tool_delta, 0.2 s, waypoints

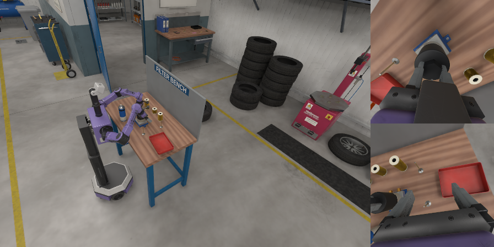R -268 1243 1467, 48 82 29, 52 0 -85, 94. L -398 1335 1690, 0 100 0, 20 0 98, 41. Base. Camera 2517, 6 66 75, 100 -9 0

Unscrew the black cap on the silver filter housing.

R500500500 L500500498500500429490 B500500500
